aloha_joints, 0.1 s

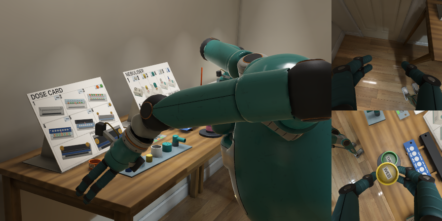R joints 87 80 128 64 -97 -102 -74, 115 -732 148, 30 26 -92, 66 -75 0, 38, tips 0 -27 145, 12 29 146, -12 26 146. L joints 45 112 -39 130 -97 37 -60, 451 342 203, 58 -21 -79, -34 -94 0, 65, tips 0 42 146, 12 -40 147, -12 -40 147. Torso joints 465. Base. Camera 257 1186 602, 5 -97 -25, -100 -6 3
[0.791, 1.951, -0.686, 2.265, -1.685, 0.646, -1.051, 0.52, 0.000, 0.042, 0.146, 0.012, -0.040, 0.147, -0.012, -0.040, 0.147, 1.514, 1.404, 2.228, 1.122, -1.701, -1.782, -1.288, 0.30, 0.000, -0.027, 0.145, 0.012, 0.029, 0.146, -0.012, 0.026, 0.146, 0.465, 0.000, 0.000, 0.000]

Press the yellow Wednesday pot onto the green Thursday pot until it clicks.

[0.791, 1.949, -0.686, 2.263, -1.685, 0.646, -1.053, 0.52, 0.000, 0.042, 0.146, 0.012, -0.042, 0.147, -0.012, -0.041, 0.147, 1.564, 1.334, 2.178, 1.203, -1.679, -1.776, -1.296, 0.18, 0.000, 0.002, 0.133, 0.012, 0.004, 0.138, -0.012, 0.004, 0.138, 0.465, 0.000, 0.000, 0.000]
